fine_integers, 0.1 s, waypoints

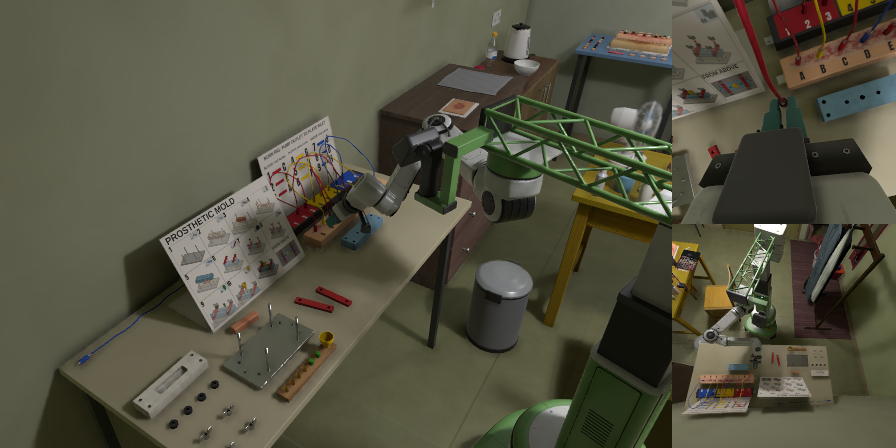R 780 228 148, 63 8 -77, 13 -99 0, 11. Base. Camera -275 1103 1086, 63 -53 -57, -65 -76 -1
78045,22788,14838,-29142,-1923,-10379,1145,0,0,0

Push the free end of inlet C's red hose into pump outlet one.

85832,20487,13760,-28774,-2739,-10565,40,-13,-14,-1
